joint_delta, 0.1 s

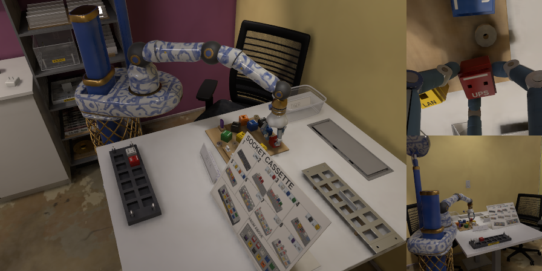R joints 4 76 -22 41 23 65 -8, 692 -132 52, 1 -1 -100, 98 -20 1, 43, tips 0 -28 147, 26 16 146, -25 15 146. Torso joints 524. Base. Camera 578 -1227 962, -15 75 -64, 98 18 -2

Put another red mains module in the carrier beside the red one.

R495455497545497503504485t500512496i485490494m513492495 B500500500
